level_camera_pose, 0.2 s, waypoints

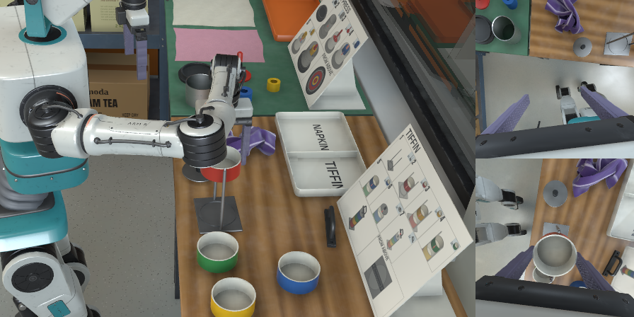R 28 1037 1347, 1 100 0, 99 -1 17, 98. L -214 941 1635, 0 100 0, 35 0 -94, 128. Base. Camera 1222, 4 61 79, 100 -7 0
R507759587501600500599499517098 L446735659500600500535500406128 B500500500

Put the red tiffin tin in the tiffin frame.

R507771587501600500599499517085
